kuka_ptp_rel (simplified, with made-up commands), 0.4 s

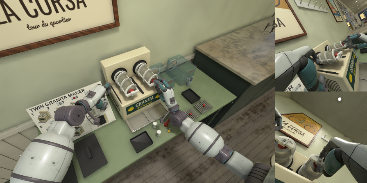R joints 4 11 -11 95 24 43 -17, 654 -193 256, 100 0 5, -5 -3 100, 16, tips 20 37 153, 29 75 155, 6 71 154. L joints 43 49 -46 105 76 -29 -15, 687 114 277, 29 -42 -86, -60 62 -50, 28, tips 24 -24 133, 25 -92 135, 8 -54 92. Torso joints 560. Base. Camera 190 196 869, 58 -31 -75, -50 -87 -2

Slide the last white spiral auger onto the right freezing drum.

R: PTP_REL {A1 -0.04, A2 0.01, A3 0.00, A4 0.07, A5 0.00, A6 0.00, A7 -0.02}
R: GRIP(19.3)
R: SET_thumb({thumb_x -3.0, thumb_y -26.3, thumb_z 7.6})
R: SET_index({index_x -0.2, index_y 18.6, index_z 6.2})
R: SET_middle({middle_x -0.5, middle_y 9.7, middle_z 3.8})
L: PTP_REL {A1 -0.03, A2 0.05, A3 0.02, A4 0.08, A5 -0.05, A6 0.02, A7 0.06}
L: GRIP(28.7)
